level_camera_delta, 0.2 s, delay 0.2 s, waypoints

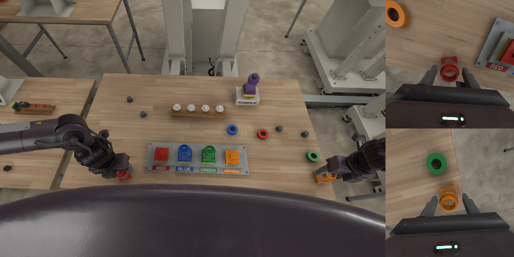R 506 644 150, 0 100 0, 98 0 -21, 62. L -270 643 163, 0 100 0, 99 0 13, 62. Base. Head 2 62. Camera 694, 0 88 47, 100 0 0

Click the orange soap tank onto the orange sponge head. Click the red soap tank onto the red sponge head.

R500512498500501500500 L500511499501499500500 B500500500 E502498
